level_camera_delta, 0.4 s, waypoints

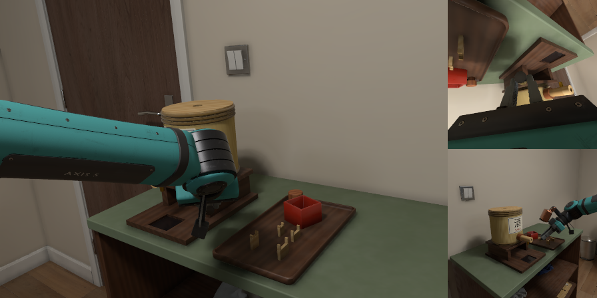R -60 320 722, -7 65 76, -100 -1 -9, 20. Camera 412, -2 27 96, 100 9 0

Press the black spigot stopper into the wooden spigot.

R389476512501559500480
